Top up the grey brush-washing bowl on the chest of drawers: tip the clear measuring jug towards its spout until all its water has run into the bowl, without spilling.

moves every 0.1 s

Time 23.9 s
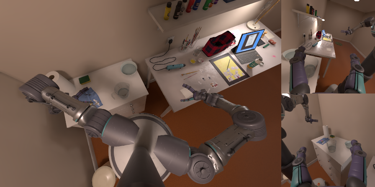C569 R561644304404507526527502596083t500450596i508549597m492549597e597600255 L426641299591506541541483411083t500550596i508451597m492451597e409588286

hold
L501499502t500496500i500504500m500504500
L503497506500500501500t500493500i500507500m500507500
L506494514500500502500t500490500i500510500m500510500e508492509
L510491522499501504500t500489500i500511500m500511500e512487512
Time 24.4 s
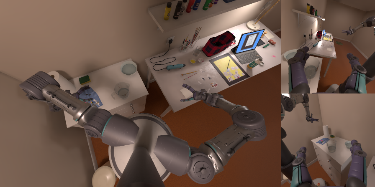C569 R561644304404507526527502596083t500450596i508549597m492549597e597601256 L428640304591509541541483411071t500542596i508459597m492459597e411586287

L515489530498501506500t500491500i500511500m500511500
L518487537498501509500t500493500i500511500m500511500
L519486541498501512500t500495500i500511500m500511500
L520486544497502515500t500495500i500511500m500511500
L520489542497502517500t500494500i500512500m500512500
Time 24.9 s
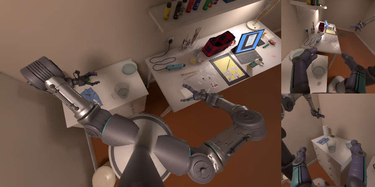C569 R561644304404507526527502596083t500450596i508549597m492549597e597601256 L438633325588530537542488410045t500532596i508475597m492475597e422574293

L518493537497502518500t500492500i500505500m500505500e533483514
L516496532496502518500t500492500i500505500m500505500
L514499529496502518500t500492500i500504500m500504500
L513503525497503518500t500495500
L511507522497503518500t500494500
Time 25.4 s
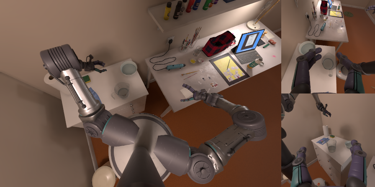C569 R561644304404507526527502596083t500450596i508549597m492549597e597600256 L445633340575558531540495409028t500522597i508482597m492482597e439567300

L509511518497502516500t500496499i500503499m500503499
L506515512497502514500t500492497i500506498m500506498
L504515507498501509500t500498500i500500499m500500499
L502512503499500504500i500498500m500498500
L500508500t500502501i500497501m500497501
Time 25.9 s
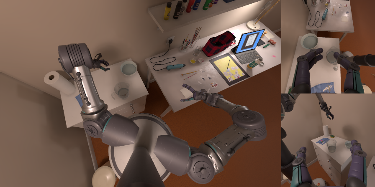C569 R561644304404507526527502596083t500450596i508549597m492549597e597600255 L448641347562574526539500408021t500517596i508484596m492484596e447570305

hold
hold
hold
hold
L500500500
R500503499e500503500 L500503500e499502499
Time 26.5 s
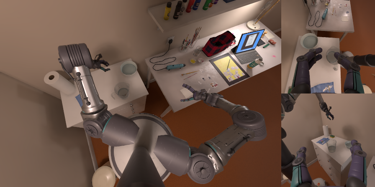C569 R561644304404507526527502596083t500450596i508549597m492549597e597600255 L448641347562574526539500408023t500517596i508483597m492483597e447570305

R500508499e500508500 L500508500e499507499
R500513500e500513500 L500512500e500513499
R500517500e500518500 L500517500e500518499
R500521500e500522500 L500522499e500521500
R500526500e500525501 L500526499e499523502
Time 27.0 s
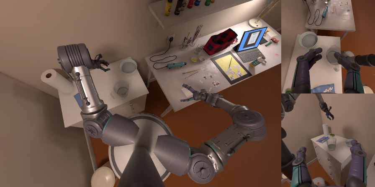C569 R561645304404507526527502596083t500450596i508549597m492549597e597601256 L448642347562574526539500408023t500517596i508483597m492483597e447570305

R500524500e499523501 L500523500e499521501
R500520500e500520500 L500520500e500520500
R500519499e500519500 L500519500e500520500
R500520499e500520500 L500520499e500520500
R500519500e500519500 L499519499e500519500
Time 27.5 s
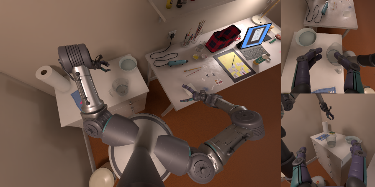C569 R561646304404507526527502596083t500450596i508549597m492549597e597602256 L448643347562574526539500408023t500517596i508483597m492483597e446571306

R500518500e500518500 L499518500e500518500
R500517500e500518500 L500518500e500518500
R500517500e500518500 L500518500e500518499
R500519500e500519500 L500519500e500519499
R500520500e500521500 L500520500e500520500
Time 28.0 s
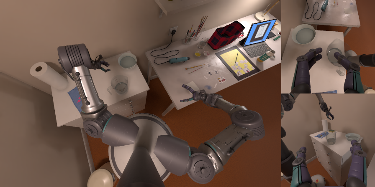C569 R561646304404507526527502596083t500450596i508549597m492549597e597602256 L448643347562574526539500408023t500517596i508483597m492483597e446571306

R500519500e500520499 L500519500e501519500
R500519499e500519500 L500518499e501519500
R500519499e500519500 L500518499e501519499
R500520500e500521500 L500521500e500521500
R500520500e500521500 L500521500e500521500
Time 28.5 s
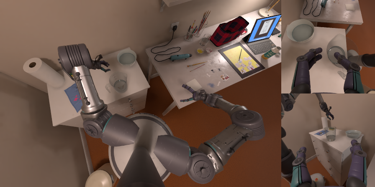C569 R561646304404507526527502596083t500450596i508549597m492549597e597602256 L448643347562574526539500408023t500517596i508483597m492483597e446571306

R500520500e500520500 L500520500e500520500
R500520500e500520500 L500519500e500519500
R500517499e500518499 L500517500e500518499
R500512499e501514498 L500513500e502516497
R500507500e501509498 L500507499e502509498
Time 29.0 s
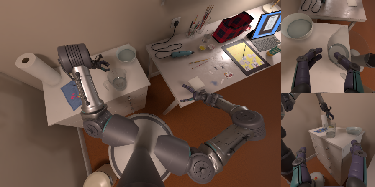C569 R561644304404507526527502596083t500450596i508549597m492549597e597600255 L448641347562574526539500408023t500517596i508483597m492483597e447570305

hold
hold
hold
hold
L503504501
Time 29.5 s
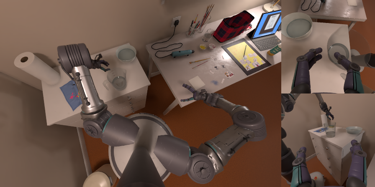C569 R561644304404507526527502596083t500450596i508549597m492549597e597601255 L448641347562574526539500408023t500517596i508483597m492483597e447570305

L506508502500501501500
L509513503
L511517503501501500500
L510517503
L508514503500501500500
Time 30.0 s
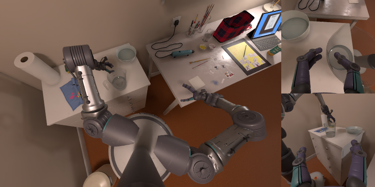C569 R561644304404507526527502596083t500450596i508549597m492549597e597601255 L454649348562574525537500407023t500517596i508483597m492483597e447574308

L506512502
L504509501
hold
hold
L500500500
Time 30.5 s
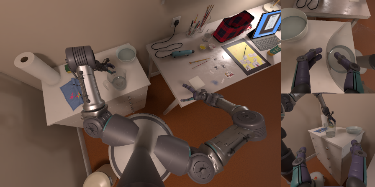C569 R561644304404507526527502596083t500450596i508549597m492549597e597601255 L455652349562574525537500407023t500517596i508483597m492483597e447577310

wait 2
Lt500498500i500502500m500502500
Lt500495500i500505500m500505500
hold
Lt500495500i500505500m500505500
Lt500495500i500505500m500505500
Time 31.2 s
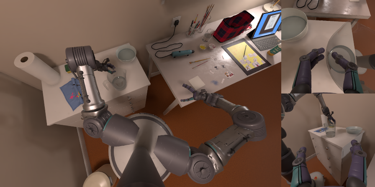C569 R561644304404507526527502596083t500450596i508549597m492549597e597601255 L455652349562574525537500407012t500512596i508488597m492488597e447577310

Lt500495500i500505500m500505500
Lt500495500i500505500m500505500
Lt500495500i500505500m500505500
Lt500495500i500505500m500505500
Lt500495500i500501500m500506500
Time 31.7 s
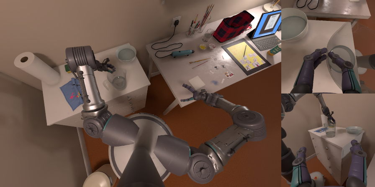C569 R561644304404507526527502596083t500450596i508549597m492549597e597601255 L455652349562574525537500407001t500506596i508493598m492494597e447577310

Lt500490495i500509496m500508496
Lt500481486i500517490m500516490
Lt500475478i500522485m500521485
L500499499500498500500t500477480
L499498498500496500500t500476481i500522486m500522486
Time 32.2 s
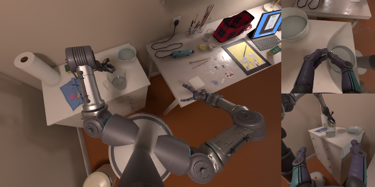C569 R561644304404507526527502596083t500450596i508549597m492549597e597601255 L455652349562574526539500408000t500503595i508495596m492495596e447576309

L497498497500493500500t500477481
L495498497500490500500
L494498496500487500500e500493495
L493498495500485500500
L493499494500484500500
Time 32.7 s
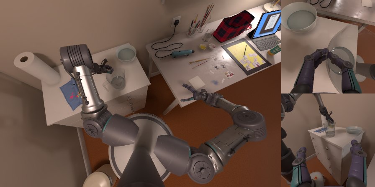C569 R561644304404507526527502596083t500450596i508549597m492549597e597600255 L452651347554574539558500419000t500503595i508495596m492495597e446573307

L494499494500483500500
L494499493500483500500
L494499493500483500500i500521487m500523484
L495499493500483500500
L495500492500484500500
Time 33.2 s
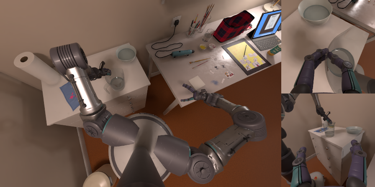C569 R561644304404507526527502596083t500450596i508549597m492549597e597600255 L448651344539574555581500442000t500503595i508496596m492494597e444568303

L496500492500484500500
L496499492500484500500
L497499493500486500500
L498500494500488500500
L499500496500492500500
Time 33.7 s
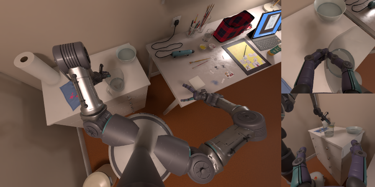C569 R561644304404507526527502596083t500450596i508549597m492549597e597600255 L446651340523574563593500465000t500503595i508496596m492494597e447566302

L499500498500495500500t500477482m500525483
hold
hold
hold
Lt500487493i500511495m500514493
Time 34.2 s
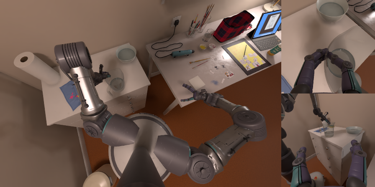C569 R561644304404507526527502596083t500450596i508549597m492549597e597600255 L446652340521575563594501467000t500503595i508496596m492494597e449566303

Lt500501500i500501500m500501500
Li500499500m500499500
hold
Lt500500499i500500499m500500499
Li500500499m500500499
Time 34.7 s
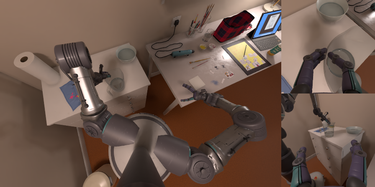C569 R561644304404507526527502596083t500450596i508549597m492549597e597600255 L446652340522575563594500467002t500505595i508493597m492491598e448566303

Lt500505500i500496499m500496499
Lt500509501i500491499m500492499
Lt500513501i500487499m500489499
Lt500511501i500490500
L500500500m500495500
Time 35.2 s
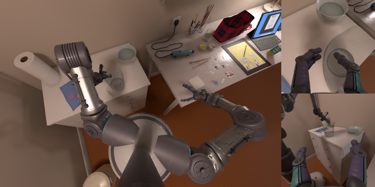C569 R561644304404507526527502596083t500450596i508549597m492549597e597600255 L446651340522575563594500467025t500518596i508481596m492481597e448566303

Lt500504500
L500498499
L499494497
L497486493
L495477489
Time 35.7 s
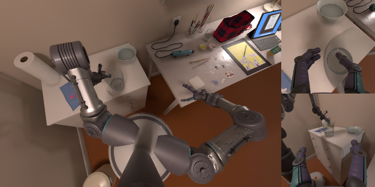C569 R561644304404507526527502596083t500450596i508549597m492549597e597600255 L446649339522575563594500467029t500520596i508480596m492480597e448563300

L492474486501505499500e493479476
L490477485501511498500e489485479
L489484486501515497500e491493488
L490491488501517496500e495501498
L492495489501518496500e492505502
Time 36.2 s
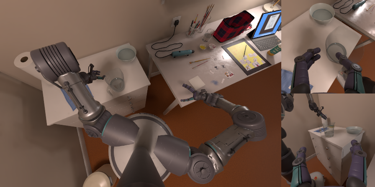C569 R561644304404507526527502596083t500450596i508549597m492549597e597600255 L440638331540572557584497446029t500521596i508480596m492480597e444557292

L493498490501518496500e487506502
L493499491502518496500e485508502
L493501492502518496500
L494502493502518497500
L495502493502518497500
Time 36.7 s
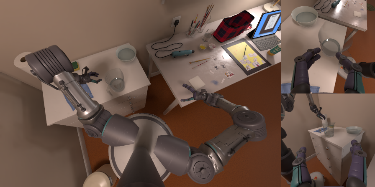C569 R561644304404507526527502596083t500450596i508549597m492549597e597600255 L437638326562566542560494420029t500521596i508480596m492480597e437562293

L495503493501518496500
L495505494501518496500
L496505494502518496500
L497506494502518496500
L497507494502518497500
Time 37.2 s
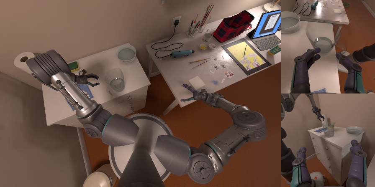C569 R561644304404507526527502596083t500450596i508549597m492549597e597600255 L435641322577560519529494405029t500521596i508480596m492480597e430569296

L497508494501518497500
L497508495501518496500
L498509495502518496500
L499511494502518496500
L499513495502518496500
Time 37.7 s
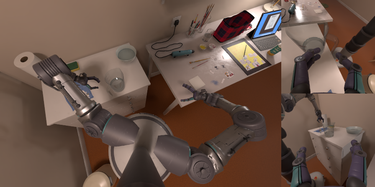C569 R561644304404507526527502596083t500450596i508549597m492549597e597600255 L434647318584554493494496400029t500521596i508480596m492480597e425578299

L499515495502518497500
L500517495501518497500
L501519496501516497500
L501521497501513497500
L501519497501509498500
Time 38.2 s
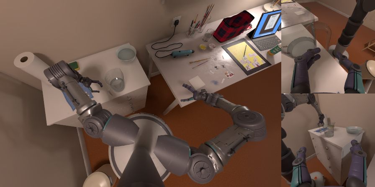C569 R561644304404507526527502596083t500450596i508549597m492549597e597600255 L434657316581550470466499406029t500521596i508480596m492480597e422591302

L501515498501504499500
L501509499
L500504500500501500500
hold
hold
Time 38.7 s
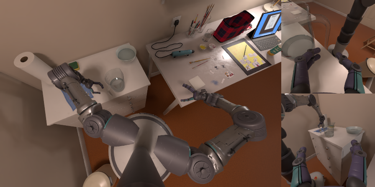C569 R561644304404507526527502596083t500450596i508549597m492549597e597600255 L434660316580550468463500407029t500521596i508480596m492480597e422595303

hold
hold
L505500498
L510502496499499499500
L516503493499498497500
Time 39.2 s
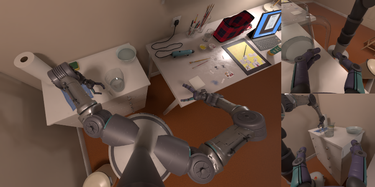C569 R561644304404507526527502596083t500450596i508549597m492549597e597600255 L438661315581549468464500407029t500521596i508480596m492480597e422594303

L520504491499498497500
L520504492499499498500
L518503493499499498500
L514502495
L510502496
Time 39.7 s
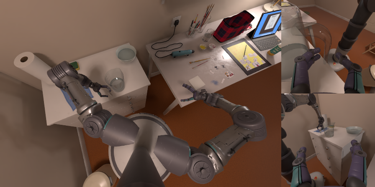C569 R561644304404507526527502596083t500450596i508549597m492549597e597600255 L447663311584545469466500406029t500521596i508480596m492480597e423593304

hold
L502500499
hold
hold
hold
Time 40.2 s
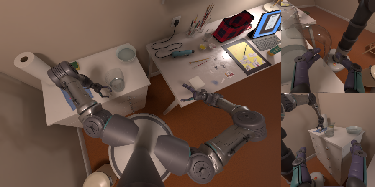C569 R561644304404507526527502596083t500450596i508549597m492549597e597600255 L448663311584545469466500406029t500520596i508480596m492480597e423593304

Lt500497500i500503500m500503500
Lt500495500i500504500m500505500
Li500504500
Lt500495500i500504500m500505500
Lt500495500i500504500m500505500
Li500504500m500505500
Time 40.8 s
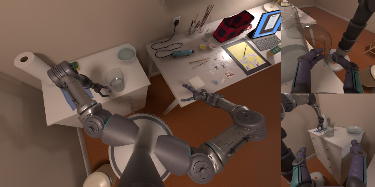C569 R561644304404507526527502596083t500450596i508549597m492549597e597600255 L448663311584545469466500406016t500513596i508486596m492487597e423593304

Lt500495500i500504500m500505500
Lt500496500i500504500m500500499
Lt500495500i500504500m500500499
Lt500495500i500504500
Lt500495500i500499500
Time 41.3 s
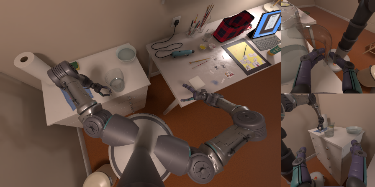C569 R561644304404507526527502596083t500450596i508549597m492549597e597600255 L448663311584545469466500406008t500507596i508489597m492487596e423593304

Lt500498500i500501500m500499500
Lt500490495i500510496m500508498
Lt500481487i500519491m500516493
Lt500476480i500525486m500522489
Li500523487
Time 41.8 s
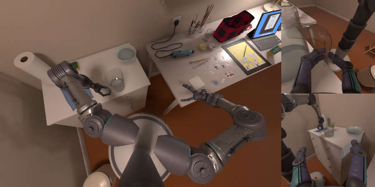C569 R561644304404507526527502596083t500450596i508549597m492549597e597600255 L448663311584545469466500406004t500504595i508490596m492489596e423593304

L499499500501500500500i500523487m500520490
L499499501503501499500t500477482
L499499500505501498500
L500497500507500498500
L500494500510500497500
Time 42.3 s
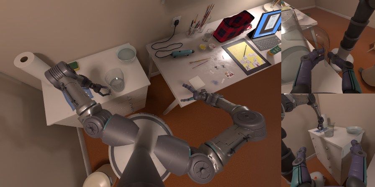C569 R561644304404507526527502596083t500450596i508549597m492549597e597600255 L448662311585546473465509407004t500504595i508489597m492490596e422592302

L500490499513500495500
L500486499513500495500i500525486e495489492
L500481499512500495500t500478483i500526485m500518491e498484492
L500477499510500496500i500528483
L500476499507501497500t500480485i500530481m500519490
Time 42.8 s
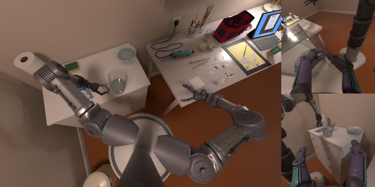C569 R561644304404507526527502596083t500450596i508549597m492549597e597601255 L448653310588544482467530411004t500502593i508485599m492489597e420585298

L500480500t500481487m500520489
L500486501t500482488i500532479m500521488
L500492500
hold
hold
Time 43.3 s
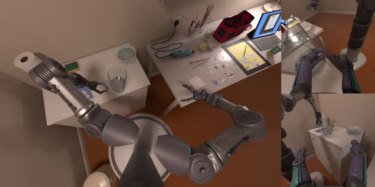C569 R561644304404507526527502596083t500450596i508549597m492549597e597601255 L448648310588543482466531411004t500503593i508485599m492489597e421580296

hold
L502498503502498499500
L505498506502496499500
L508497509502494499500
L511496512502492499500t500482489
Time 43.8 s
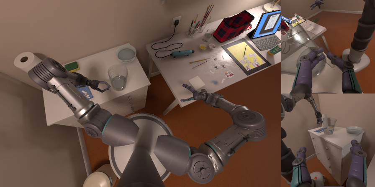C569 R561644304404507526527502596083t500450596i508549597m492549597e597601255 L450648314589543489473533409004t500503593i508486599m492489597e421579296

L515495517501489500500
L520494521501486500500
L523491525501483500500
L524489527500482499500e506492500
L525488528499481499500i500532478e507493501
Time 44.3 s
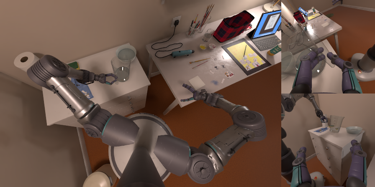C569 R561644304404507526527502596083t500450596i508549597m492549597e597601255 L462644327589544514500531405004t500503594i508486599m492490597e423576296

L526488528498481498500e505494500
L525486528497482498500e503496500
L525486528497482498500
L524486527496482497500
L524486526495482497500t500482489
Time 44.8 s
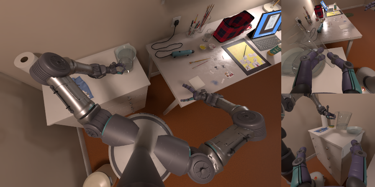C569 R561644304404507526527502596083t500450596i508549597m492549597e597601255 L476637343581543540534521408004t500503594i508486598m492490597e426574297

L524486526494483497500e509500506
L523486527494483496500
L523487526494483495500
L523488526494484495500
L523489526494484495500
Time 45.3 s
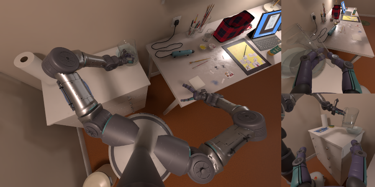C569 R561644304404507526527502596083t500450596i508549597m492549597e598600255 L489631358569544557562505422004t500504594i508486598m492490597e433573302

L523490526495483494500t500483490i500532477
L523492526495483494500
L523493525495483494500
L523495525496484493500
L523498526496484493500
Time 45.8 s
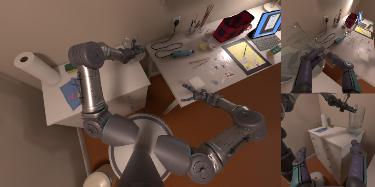C569 R561644304404507526527502596083t500450596i508549597m492549597e597600255 L500628371556544570581490442004t500504594i508487598m492490596e455571307

L523501526496483493500e551508504
L523504525497483493500e554513502
L521508524498484493500e552520500
L518512521499486494500e551527497
L514512515500490496500e543527494
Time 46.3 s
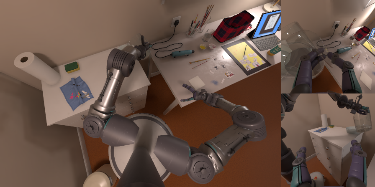C569 R561644304404507526527502596083t500450596i508549597m492549597e597601255 L513634386538542582592473471004t500504594i508487598m492491596e482580308

L511510510500493498500e530525496
L506510508500494499500e520522497
L504509505500496499500e515519498
L503505502
L501500500501499501500
